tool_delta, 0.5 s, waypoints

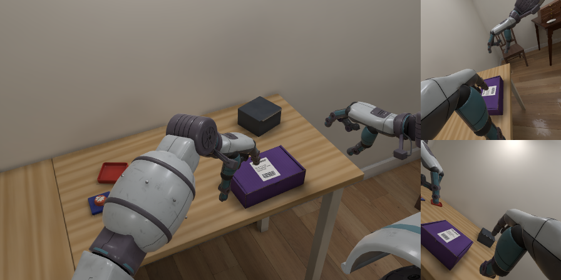R 344 714 867, -33 87 37, -56 -50 66, 51, tips 21 9 153, 21 107 155, 9 54 93. L 56 727 727, 9 100 3, -62 8 -78, 86, tips 22 14 152, 22 -130 152, 8 -54 93. Base. Camera 1716, -2 64 77, 100 3 0

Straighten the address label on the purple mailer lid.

R500500501500500500529t501479499i501521499m500500499 L501521489502499495500t500500500i500500500m500500500 B500500500
